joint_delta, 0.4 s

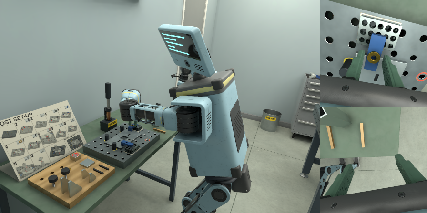R joints 106 94 -72 128 95 -94 26, 346 -436 208, 14 2 -99, 14 -99 0, 81. L joints 101 -5 -88 61 80 -88 -26, 523 -76 65, 0 0 -100, -100 4 0, 35. Torso joints 455. Base. Camera -217 1086 719, 40 -85 -35, -89 -45 6

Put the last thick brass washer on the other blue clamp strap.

R500499500500500499501500 L523580531588513455584500 B500500500
